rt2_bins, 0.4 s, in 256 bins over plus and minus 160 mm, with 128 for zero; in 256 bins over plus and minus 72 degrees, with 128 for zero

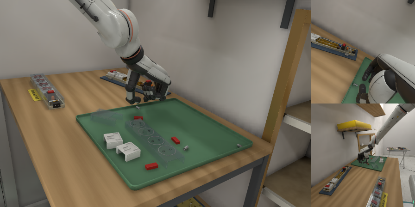R 610 -75 32, -2 18 -98, 100 6 -1, 2, tips 25 50 154, 25 84 156, 9 62 105, -14 57 94, -30 55 85. Camera 207 -762 365, 51 77 -38, 85 -53 8

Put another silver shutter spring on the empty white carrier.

0 126 140 116 127 127 129 251 128 128 128 128 128 128 128 128 128 128 128 128 128 128 128
